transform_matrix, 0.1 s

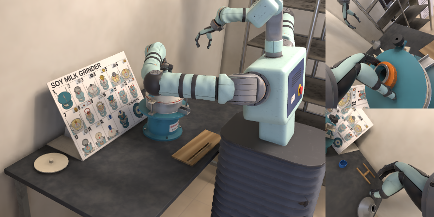R 524 -391 340, 0 0 -100, 99 16 0, 39, tips 12 13 104, 20 65 105, 5 65 106. L 524 -9 255, 0 2 -100, -10 99 2, 81, tips 13 11 103, 20 -86 105, 5 -88 106. Base. Camera -294 1413 978, 45 -77 -46, -85 -52 5
right matrix: -0.163 0.987 -0.001 0.524 0.987 0.163 -0.003 -0.391 -0.003 -0.001 -1.000 0.340; gripper: 0.039; thumb: 0.012 0.013 0.104; index: 0.020 0.065 0.105; middle: 0.005 0.065 0.106
left matrix: -0.995 -0.100 -0.003 0.524 -0.100 0.995 0.023 -0.009 0.001 0.024 -1.000 0.255; gripper: 0.081; thumb: 0.013 0.011 0.103; index: 0.020 -0.086 0.105; middle: 0.005 -0.088 0.106
base: 0.000 0.000 0.000

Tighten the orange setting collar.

right matrix: -0.163 0.987 -0.001 0.524 0.987 0.163 -0.002 -0.391 -0.001 -0.001 -1.000 0.340; index: 0.020 0.066 0.105
left matrix: -0.837 -0.547 -0.007 0.525 -0.547 0.837 0.012 -0.010 -0.001 0.014 -1.000 0.256; index: 0.020 -0.088 0.104; middle: 0.005 -0.089 0.106
